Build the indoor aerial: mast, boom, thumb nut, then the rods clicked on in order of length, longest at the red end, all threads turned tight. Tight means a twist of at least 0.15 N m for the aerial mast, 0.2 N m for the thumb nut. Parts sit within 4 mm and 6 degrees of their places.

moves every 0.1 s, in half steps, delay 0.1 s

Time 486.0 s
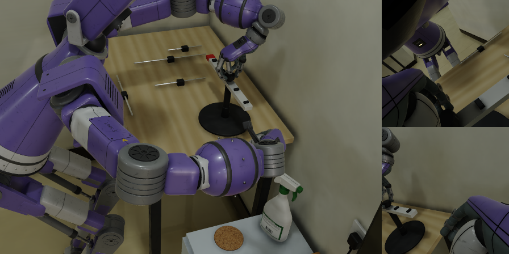C541 R550705472458567561582500557040t515520625i521574626m504574625r488575622e485662398 L541707553500600500599500512024t515473624i524434626m506434625r490457556e501655583

L500498500500566500500e500456457
L500498500500528500500
hold
hold
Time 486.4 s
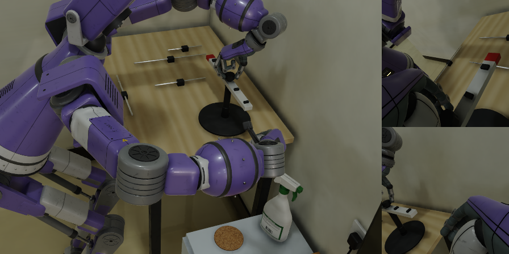C541 R550705472458567561582500557040t515520625i521574626m504574625r488575622e485662398 L541707553500600500598500482024t515473624i524434626m506434625r490457556e501650577

Lt500480494i498512497m500509497
L500498500500498500500t500491498i499505499m500504499
L500498500500492500500t500501500i500499500m500499500
L500500500500480500500t500501500
L500500500500446500500t500501500i500498500m500498500e495504519
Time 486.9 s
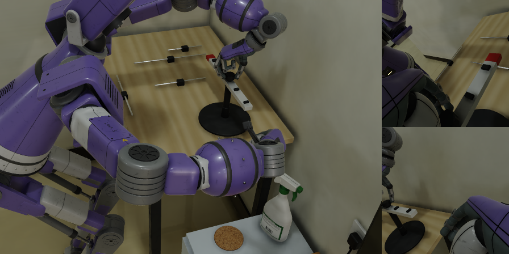C541 R550705472458567561582500557040t515520625i521574626m504574625r488575622e485662398 L541706553500600500599500487027t515475625i525433626m506432625r490457556e501650578

L500500500500410500500t500501500i500498500m500498500
L500500502500394500500t501503500i500496500m500496500
L500500502498390500500e465516592
L500500500498390500500m500499500r500501503e452524604
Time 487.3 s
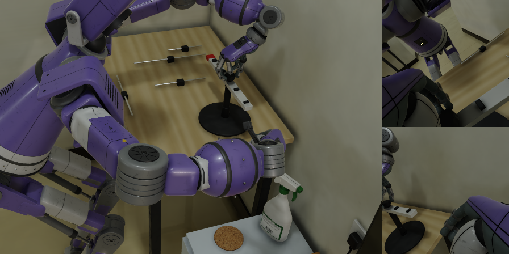C541 R550705472458567561582500557040t515520625i521574626m504574625r488575622e485662398 L541707553500600501591500540031t514476625i525431626m506430625r490457556e499651586

L500500500498390500500i499499500r500502506e444528604
L500500500498390500500r500503507
L500496500498392500500r500501506
L498498500498390500500r500500504
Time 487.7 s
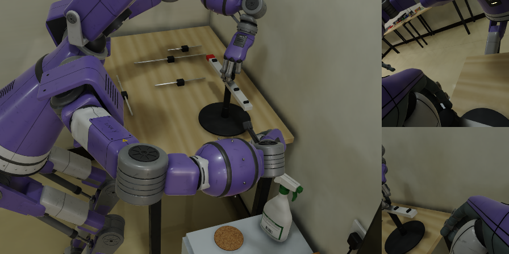C541 R550705472458567561582500557040t515520625i521574626m504574625r488575622e485662398 L541707553500600501523499597035t515478625i524428626m506429625r490460562e484655611

L498500500499392498500r500500503
L500500500499400498500
L500498498499410498500r500500501
L499498498498416500500
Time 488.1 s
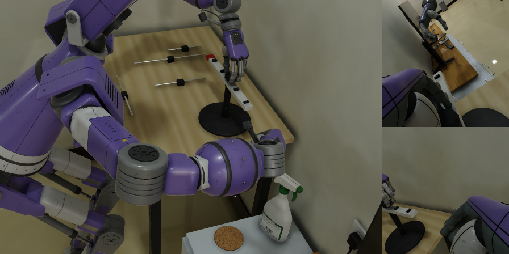C541 R550705472458567561582500557040t515520625i521574626m504574625r488575622e485662398 L541707554500600501449499586035t515478625i524428626m506429625r490460566e471648619

L498498500498420500500e478460497
L498500500500424500500e495486497
L500502500500424500500e512506495
L502500499500416500500e527518492
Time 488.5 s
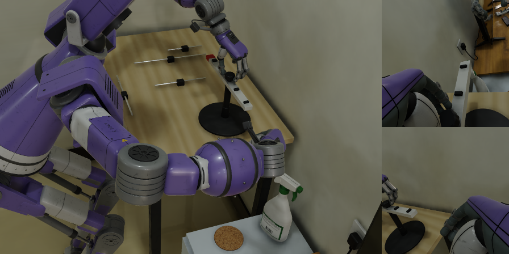C541 R550705472458567561582500557040t515520625i521574626m504574625r488575622e485662398 L540707553500600501410499544035t515478625i524428626m506429625r490460566e469644618

L502498499500408500500e543528484
L502500500500400500500e559520463
L502500500500392500500
L500500498500388498500
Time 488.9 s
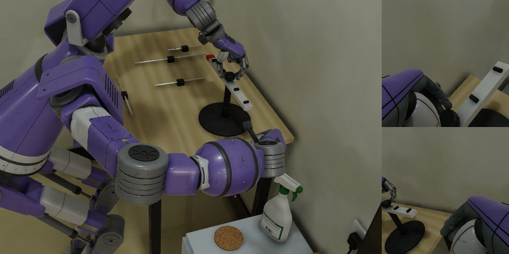C541 R550705472458567561582500557040t515520625i521574626m504574625r488575622e485662398 L541707554499600500403499475035t515478625i524428626m506429625r490460566e480647611

L500500498502388500500e567482413
L500500500501390502500e557480411
L500502500501390502500e548484413
L500500500502392500500
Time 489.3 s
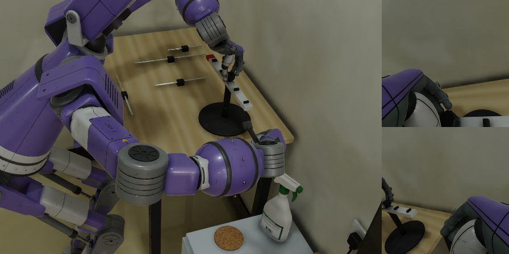C541 R550705472458567561582500557040t515520625i521574626m504574625r488575622e485662398 L541706553500600499452499412035t515478625i524428626m506429625r490460566e492643593

L498500500502400500500e532494428
L498500500500442500500
L500498498500480500500
hold
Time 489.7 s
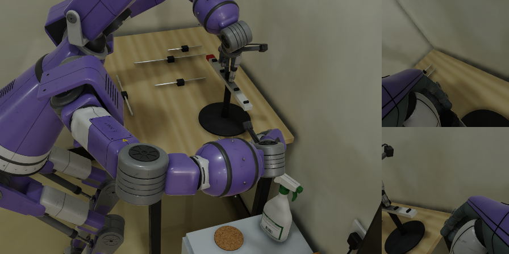C541 R550705472458567561582500557040t515520625i521574626m504574625r488575622e485662398 L541706553500600500508500400035t515478625i524428626m506429625r490460566e496642583

hold
Lt500496500i500505500m500503500
L500502502t500494500i500507500m500505500
Li500507499
